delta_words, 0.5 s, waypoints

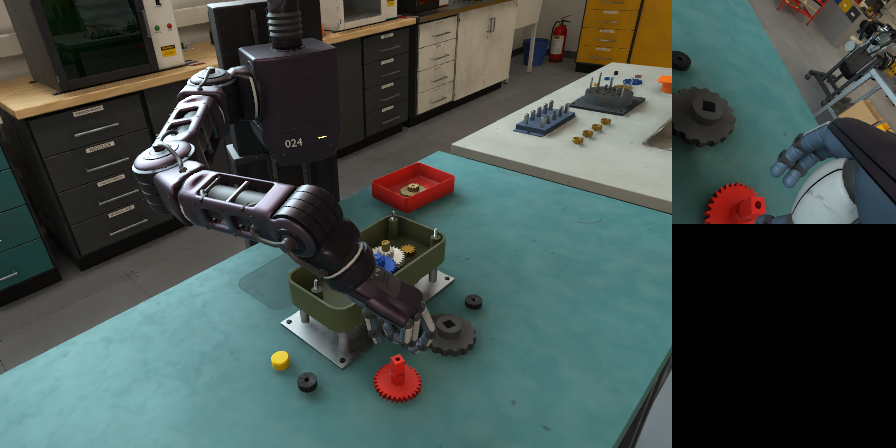R 50 438 448, 0 100 0, 98 0 -21, 30, tips 12 18 104, 20 60 105, 5 61 105, -8 34 55, -18 32 50. Camera 518, -3 51 86, 100 6 0

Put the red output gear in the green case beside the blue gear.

R right 1 down 46 near 1 tipaway 0t500500500r500500500l500500500
